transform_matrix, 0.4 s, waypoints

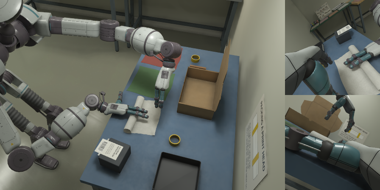R 785 -9 799, 55 7 -83, 83 -3 55, 119, tips 154 1 39, 38 178 119, 6 189 126. L 934 55 983, 0 -1 -100, -6 100 -1, 109, tips 21 7 153, 30 -123 155, 6 -123 155. Base. Camera 1096 -807 1939, -20 65 -74, 96 29 0
right matrix: -0.011 0.833 0.553 0.785 0.997 -0.032 0.069 -0.009 0.075 0.553 -0.830 0.799; gripper: 0.119; thumb: 0.154 0.001 0.039; index: 0.038 0.178 0.119; middle: 0.006 0.189 0.126
left matrix: -0.998 -0.063 0.001 0.934 -0.063 0.998 -0.011 0.055 -0.001 -0.011 -1.000 0.983; gripper: 0.109; thumb: 0.021 0.007 0.153; index: 0.030 -0.123 0.155; middle: 0.006 -0.123 0.155
base: 0.000 0.000 0.000

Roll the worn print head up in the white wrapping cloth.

right matrix: -0.011 0.834 0.552 0.802 0.997 -0.032 0.069 -0.009 0.075 0.551 -0.831 0.798; thumb: 0.154 0.001 0.038; index: 0.037 0.177 0.120
left matrix: -0.998 -0.063 0.001 0.934 -0.063 0.998 -0.011 0.055 0.000 -0.011 -1.000 0.982
